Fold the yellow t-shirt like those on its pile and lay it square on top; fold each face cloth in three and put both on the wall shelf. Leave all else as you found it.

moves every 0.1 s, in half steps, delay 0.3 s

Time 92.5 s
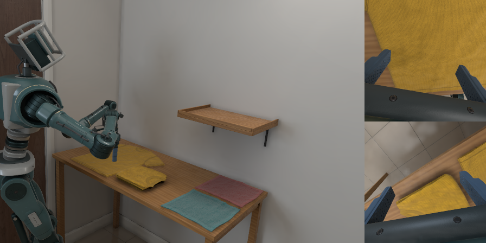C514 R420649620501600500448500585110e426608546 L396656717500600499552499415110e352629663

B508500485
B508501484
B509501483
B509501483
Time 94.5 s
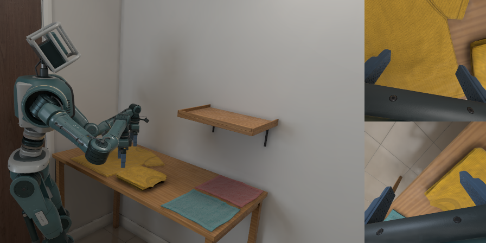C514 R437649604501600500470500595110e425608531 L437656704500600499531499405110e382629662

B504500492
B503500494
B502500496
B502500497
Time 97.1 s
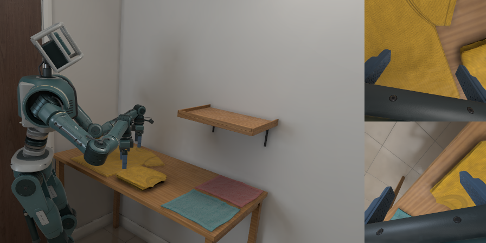C514 R439649601501600500473500596110e425608528 L443656701500600499527499404110e387629661

R470498540500486500500e516496535 L513490530500486497500
R464496549500484500500e522488546 L515490536500484497500
R457496559501482502500e523490558 L519488543503482498500
R450496564501480502500e520498567 L521488549503480498500
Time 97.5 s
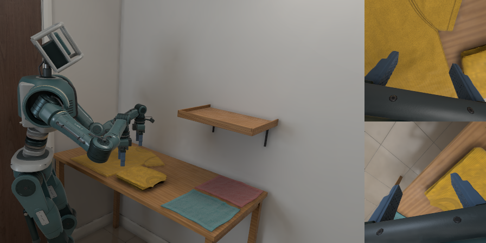C514 R435649607501600500468501595073e429606534 L445655705501600500533500405077e389627664

R447496567501480502500e521490572 L523486551502478496500
R448494568500478500500e519484576 L523486551502478496500
R450494567500478500500 L523486551502480496500
R450496567500478500500 L521486552503480498500
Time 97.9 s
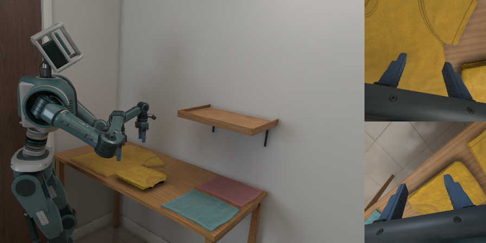C514 R427648618501600500456500590061e432605543 L449653713502600501544500410060e392624669

R450496567501480502500e501494582 L521486549503478498500
R448494568501480502500e502476580 L521486549502478496500
R448494568501478502500e498476581 L523488551502480496500
R450496567500478500500 L523486551502480496500
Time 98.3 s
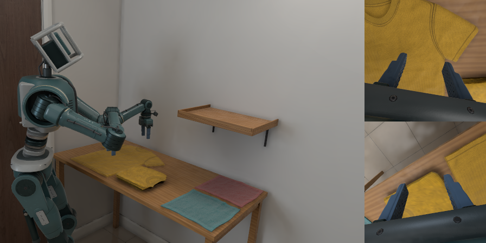C514 R416647632501600500443501582061e435603560 L454650724504600503557501418060e396618677

R452496560500480500500 L519488546503480498500
R459496553501484502500 L517488540503482498500
R468496544501486502500 L514490532502486496500
R473498537500488500500 L513492528502490496500
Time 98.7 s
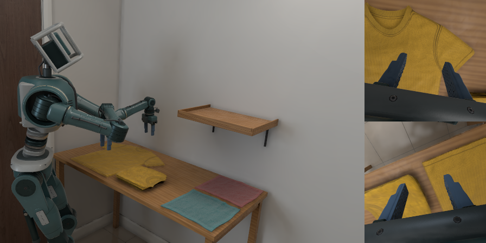C514 R405646649500600500429501571061e434599581 L459647735505600506571500429060e400609687

R480498527500492500500 L508496521502492499500
R486498518500494500500 L506496515502494499500
R493498510
hold
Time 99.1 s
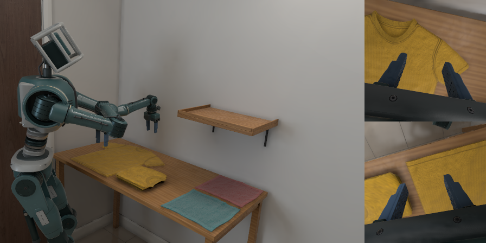C514 R399645657500600500423500564061e431598589 L462645741506600508577500436060e400605692

L500500500500500500500
hold
R500502500
R500508500e501512494 L500506500
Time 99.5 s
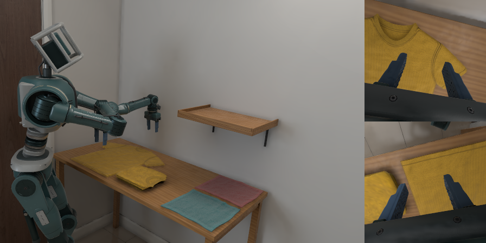C514 R397645659500600499422500562061e430598592 L463645743507599508578500438060e401603694

R500520500e499526496 L500520500e500518500
R500534500e500536497 L500534500e500532500
R500546500e500542497 L500546500e500542500
R500552500e500546497 L500552500e500546500
R500550500e500546497 L500552500e500546500
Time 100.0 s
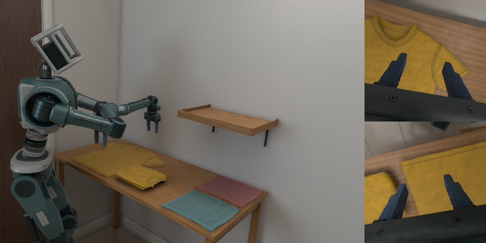C514 R397648659500600500422500562061e430600592 L463648743507599508578500438060e401604694

R500544500e500544497 L502546499e500544500
R500540500e500542497 L502542499e500542500
R500540500e500542497 L500540500e500540500
R500538500e502540499 L498536501e500540500
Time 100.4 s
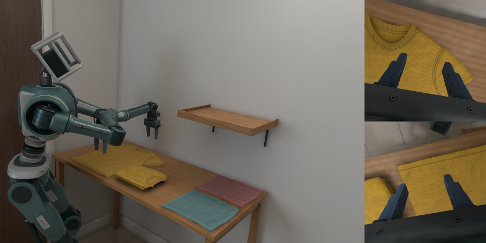C514 R397658659500600500422500562061e430609592 L463658743507599508578500438060e400614694

R500540500e502540499 L500538500e500540500
R500542500e502540499 L500542500e500540500
R500538500e502540499 L500540500e500540500
R500538500e502540499 L500540500e500540500
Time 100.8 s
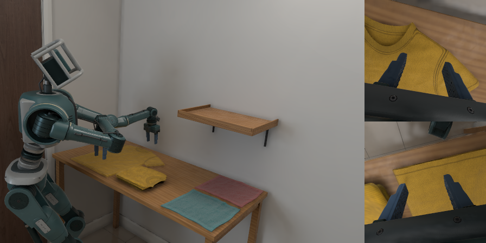C514 R397667659500600500422500562061e429618592 L463667743507599508578500438060e400622694

R500538500e502540499 L500536500e500540500
R500532500e502538499 L500530500e503538500
R500516500e503524500 L500518500e503524500
hold
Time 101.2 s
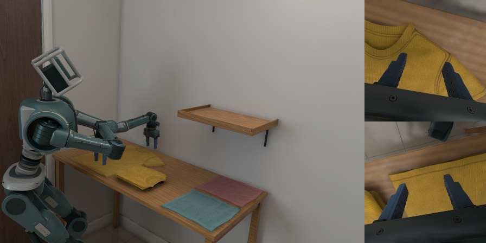C514 R397675659500600500422500562061e430627592 L463675743507599508578500438060e400631694

hold
L500500500
hold
hold
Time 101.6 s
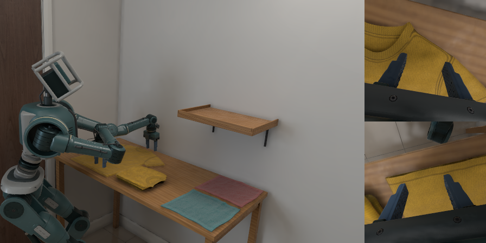C514 R397678659500600500422500562061e430632592 L463678743507599508578500438060e401636694

R500506500 L500506500
R500512503 L500512503
R500518503501500502500 L500518503
R500522503 L501520504
R500524503 L501522504
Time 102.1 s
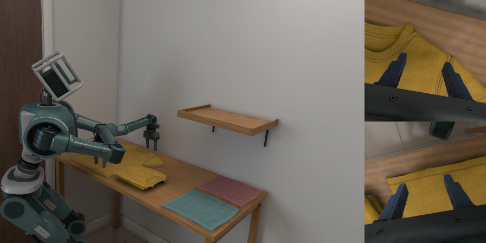C514 R397679659500600500422500562061e430632592 L463679743507599508578500438060e401636694

R500522503 L499522506
R498518504 L499520506
R500514503 L500514503
L501508502
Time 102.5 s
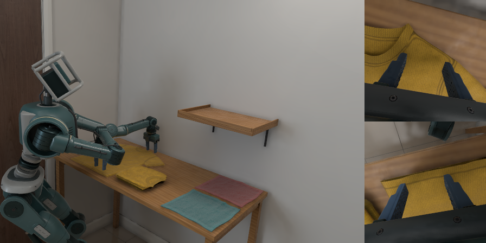C514 R397683660500600500422500562061e429634592 L463683744507599508578500438060e400637695

R500502500
hold
hold
R500502500
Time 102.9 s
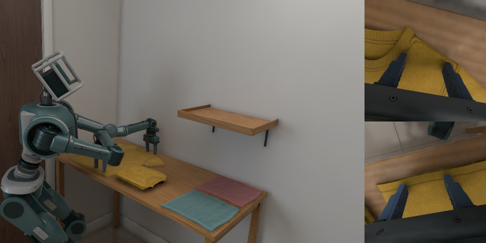C514 R396686660500600500422500562061e429635592 L463686745506599508578500438060e400637695

R500504500 L500504500
R500506500 L500506500
R500506500 L500508500
R500506500 L500508500
R500506500 L500508500
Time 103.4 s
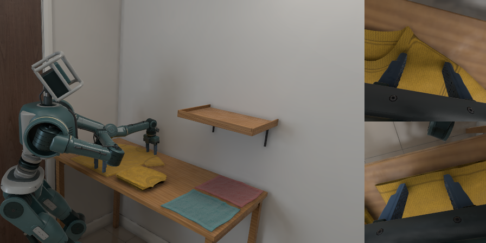C514 R396686660500600500422500562061e429635592 L463686745507599508578500438060e399637696

R500506500 L500508500
R500506500 L501508502
R500506500 L501508502
R500506500 L500508500
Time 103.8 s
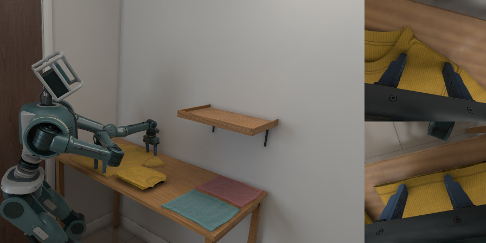C514 R396688660500600500422500562061e428636592 L463688745507599508578500438060e399638696

R500506500 L500508500
hold
hold
R500504500500500500492 L500508500500500500493
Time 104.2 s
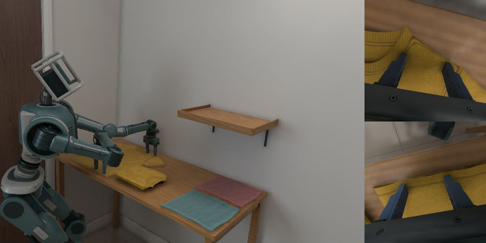C514 R396689660500600500421500562061e428636592 L463688745507599508578500438060e399637696

hold
R500506500
hold
R500504500501500502493 L500510500498500501493
hold
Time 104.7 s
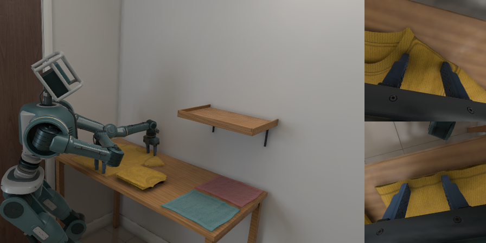C514 R396689660501600500422500562053e428636592 L463688745507599508578500438054e399638696

R498506501
L500508500
R500506500498500501493 L500508500500500500493
hold
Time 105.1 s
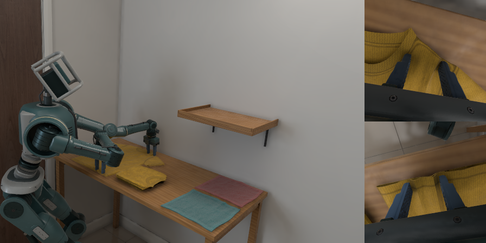C514 R396689660500600501422500562047e428636591 L463688745507599508579500438047e399637697

R498506501501500502500
L500510500
R500504500501500502493 L500510500500500500493
hold
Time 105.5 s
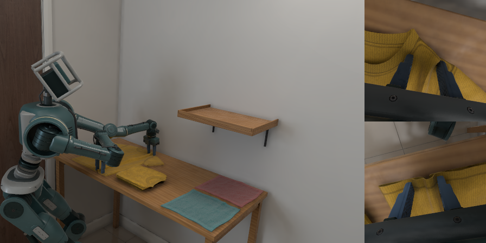C514 R396689660500600500422500562040e428636592 L463688745507599508579500438040e399637696

R500506500 L500508500
hold
R500506500498500501493 L500510500500500500493
hold
R498506501
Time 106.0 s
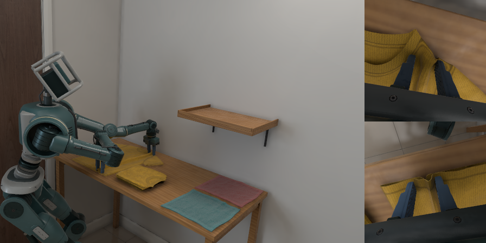C514 R396689660500600501422500562033e428636591 L463688745507599508579500438034e399637696

hold
R498506501501500502493 L500508500498500501492
hold
L500510500
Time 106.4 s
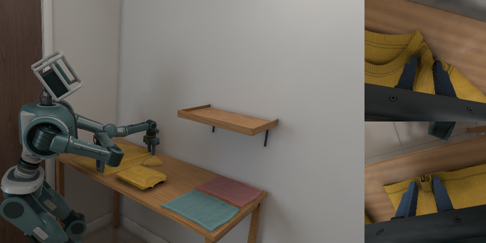C514 R396689660500600500422500562026e428636592 L463688745507599508579500439027e399637696

R500506500500500500500
R500506500500500500493 L500508500500502500493
hold
hold
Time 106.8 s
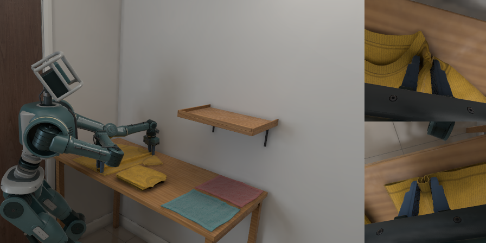C514 R396689660500600501422500562020e428636591 L463688745507599508579500439019e399637697

L500510500
R500506500500500500495 L500510500500500500495
hold
hold
hold
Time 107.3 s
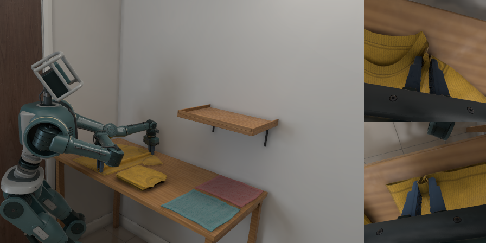C514 R396689660500600501422500562013e428636591 L463688745507599508578500438013e399637697

hold
hold
hold
hold
hold
hold
hold
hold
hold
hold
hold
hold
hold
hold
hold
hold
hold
R500508500
hold
R500506500
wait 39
R500502500497500500500 L499504498
R500496500494500499500 L499500498497500500500
R498488501495500496495 L497492500495500496500
R498482501496498495500 L496484501494500495500
R498474501495498494500 L492476503494498495495
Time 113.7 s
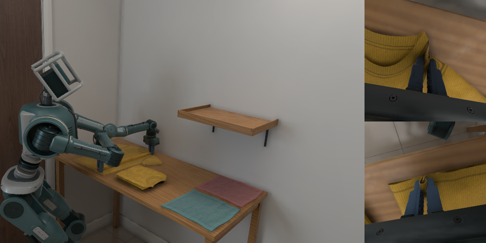C514 R396688660501600500422501562007e428635592 L463688745507599508579500438007e399638696

R498470501494498492500 L492470506492498493500
R498468501493498490500 L490468507491498492500
R500470500493496490500e498464524 L489468508491496492500
R502474499493496490500e498460524 L489472508494496492500
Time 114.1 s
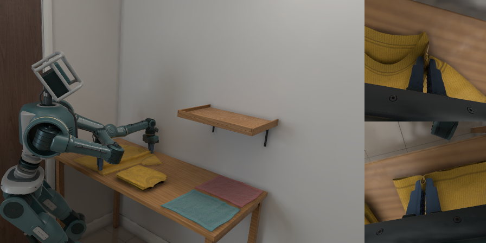C514 R396685661504600496421505561004e428633595 L462685745510599504579495439005e399638696

R502478499494498492500e501464514 L489478508495496494500
R500484500496498495500e500468513 L492486506495498496500
R500488500498498497500e500470510 L495488506496498498500
hold
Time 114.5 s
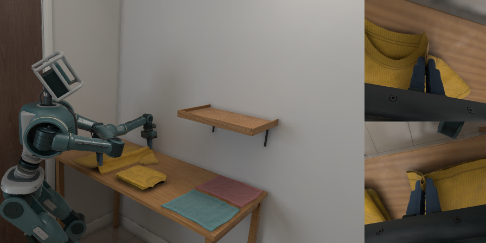C514 R396678661512599491420515559004e428624600 L460678747516599498580486441004e399638696

R502498499 L498498501499498498500
hold
R500500500
hold
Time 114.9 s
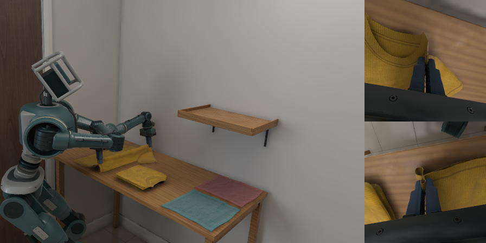C514 R396676661514599490420517558004e428620601 L459676748518598496580483443004e399638697

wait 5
R500496500 L500496500
R500488500e498488501 L500486500e502488499
R500474500e498474501 L500474500e502474499
R500462500e498462501 L500462500e500462500
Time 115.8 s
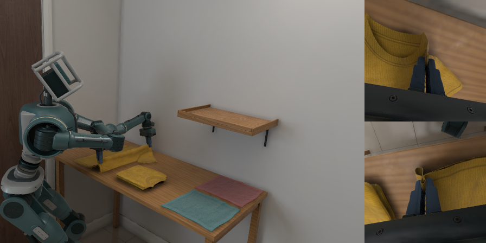C514 R396676661513599490420517558004e428621601 L459676748518598496580483443004e399638697

R500454500e498456501 L500454500e500456500
R500448500e500452503 L500448500e500454500
R500452500e498454501 L500452500e500456500
R500454500e498456501 L500454500e500456500
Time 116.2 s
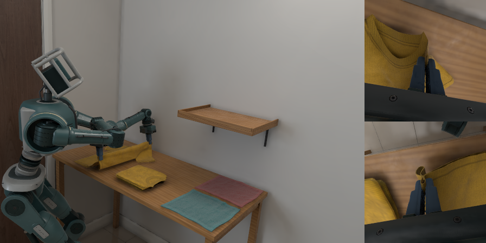C514 R396669661513599490420517558004e428616601 L459670748518598496580483443004e399633697

R500456500e498456501 L500456500e500456500
R500456500e498456501 L500456500e500456500
R500458500e498454501 L500456500e500456500
R500458500e500456500 L500456500e500456500
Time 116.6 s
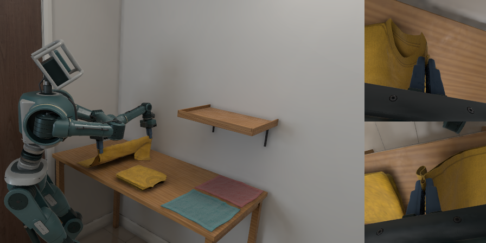C514 R396658661513599490420517558004e428604601 L459658748518598496580483443004e399621697

R500458500e500456500 L501458502e500456500
R499458498e500458500 L501458502e500458500
R500462497e500462500 L500462500e500462500
R502464499e498462501 L500462500e499464498
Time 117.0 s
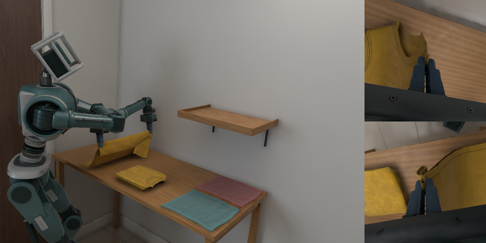C514 R396650661513599490420517558004e428597601 L459650748518598496580483443004e399614697

R500462500e498462501 L500462500e499462498
R500460500e498460501 L500460500e500460500
R500458500e498460501 L500460500e500460500
R500462500e498460501 L500462500e499462498
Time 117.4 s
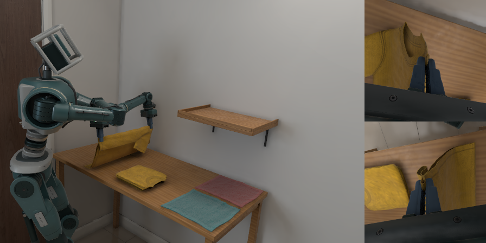C514 R396642661513599490420517558004e428588601 L459642748518598496580483443004e399606697

R500472500e498466501 L500472500e499464498
R500484500e498478501 L500484500e499476498
Le499490498
hold
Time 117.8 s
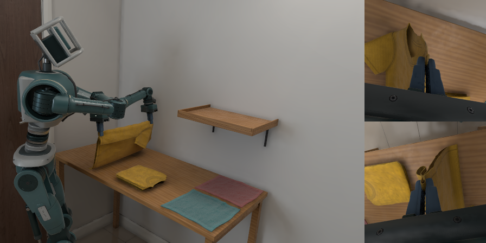C514 R396633661513599490420517558004e428578601 L459633748518598496580483443004e399595697

hold
hold
hold
hold
hold
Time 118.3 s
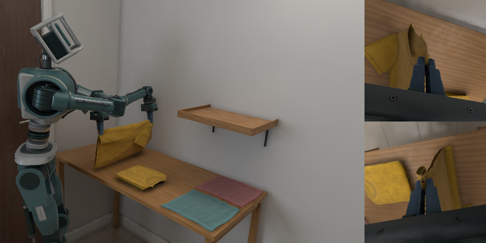C514 R396632661513599490420517558004e428577601 L459632748518598496580483443004e399594697

R500492500498500497500 L498490501500500497500
R500486500496500495500e499474508 L497482502
R499482498496498495500e500466507 L494480505498498497500
R502482499496496495500e499464508 L492482506496496495500
R503480498495496494500 L487480510495496494500
R504476499495496494500 L486478511492494493500
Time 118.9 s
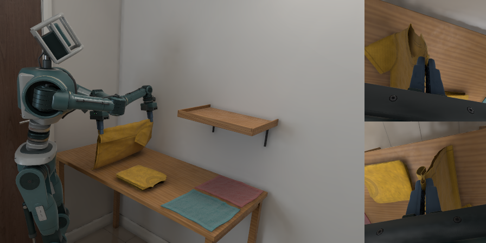C514 R396630661516598489421519558004e427573603 L458630748519598496580482443004e399594696

R503472498496494491500e494464512 L481472514492492493500
R504470499494492489500e493452510 L475468516493492490500
R506468498494492489500e490452513 L472466519493490490500
R508468497494490489500 L469468518493488490500
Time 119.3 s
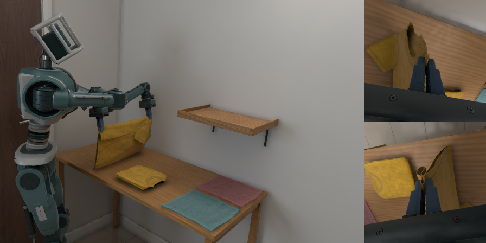C514 R397627660519597487420523555004e427569604 L456627750523597493581477446004e399594697

R509468496494490489500e490458507 L469470518493488490500
R510468497494490489500e489450506 L469468518493488490500
R512468499494490489500e490452503 L465468521493486490500
R513470500496488488500 L463468520493486490500
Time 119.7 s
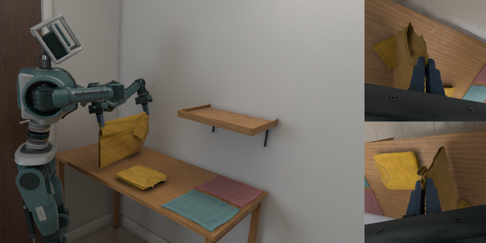C514 R398620660528595485419532549004e425560606 L450620754530595490583469454004e399593699

R514468499496486488500e490460500 L458468521494486489500
R514468499498486487500e488450497 L457466522494484489500e509478498
R516468501499486488500e489454496 L454468522494482489500e520460490
R517468500499486488500 L454468519494482489500e520454490
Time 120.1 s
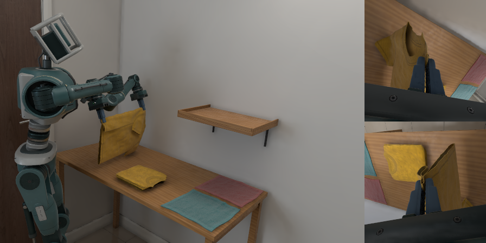C514 R401613660538591484418541540004e423548607 L442612759539591489584460465004e398593701

R521468502499484488500 L450468520496482491500e516454495
R521468505499484488500 L449470518496482491500e513454498
R522468506500484487500 L446470518497480490500e510456500
R522468506500482487500 L444468519497480490500e506456505
